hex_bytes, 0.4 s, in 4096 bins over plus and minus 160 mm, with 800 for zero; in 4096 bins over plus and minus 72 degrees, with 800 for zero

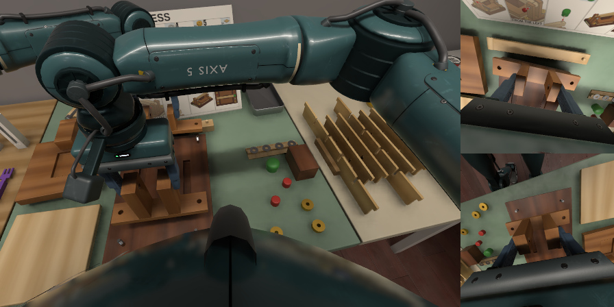R -133 320 195, 0 100 0, -99 0 -16, 76. L -178 377 435, -1 100 -1, 99 1 14, 76. Base. Head 0 51. Camera 501, 0 78 63, 100 0 0

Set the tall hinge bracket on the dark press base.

88D8838C78067FE81266B80080080080080080066D800800800800800
